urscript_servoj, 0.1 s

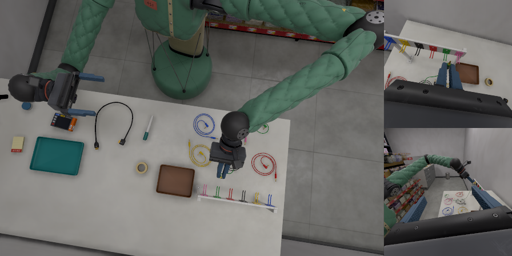R joints 55 19 -20 112 -67 74 -34, 659 2 1235, -22 97 -7, 96 23 18, 110. L joints -30 112 39 119 -110 59 -119, 766 461 1101, 71 10 -70, 14 -99 0, 7. Torso joints 547. Camera 764 357 1869, -16 -6 -99, -31 95 -1
servoj([0.9678, 0.3231, -0.3407, 1.9512, -1.1779, 1.2911, -0.5917]) # right
rq_move(0) # right
servoj([-0.5312, 1.9496, 0.6731, 2.0748, -1.9206, 1.0241, -2.0705]) # left
rq_move(238) # left
set_torso([0.547])

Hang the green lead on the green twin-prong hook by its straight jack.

servoj([-0.5341, 1.9503, 0.6711, 2.0742, -1.9233, 1.0214, -2.0689]) # left
rq_move(255) # left
